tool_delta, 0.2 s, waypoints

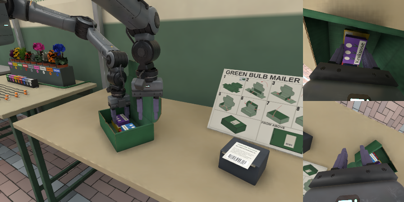R -18 270 557, 0 100 -1, -100 0 1, 40. L -161 410 809, 0 100 0, 87 0 49, 54. Base. Camera 458, -1 37 93, 100 3 0

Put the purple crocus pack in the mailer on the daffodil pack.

R500500500 L501500502500500500514 B500500500
